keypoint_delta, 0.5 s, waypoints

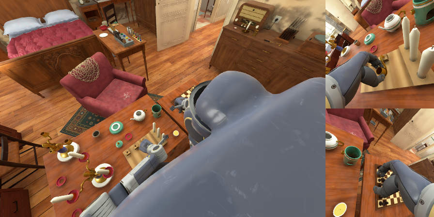R 114 668 425, 0 100 0, -25 0 97, 38, tips 15 20 124, 24 74 125, 6 73 125, -10 40 66, -21 39 59. L -100 797 186, 0 100 1, 81 1 -59, 18, tips 15 -32 123, 24 -64 124, 5 -64 124, -10 -43 56, -22 -41 51. Base. Head -45 57. Camera 871, 0 84 54, 100 0 0

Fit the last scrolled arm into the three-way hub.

R500500500501500496498500505t500500500i499501500m500500500r500500500l500500500 L500499501488499507512499490t502475490i498512496m500513494r500500500l500500500 B500500500
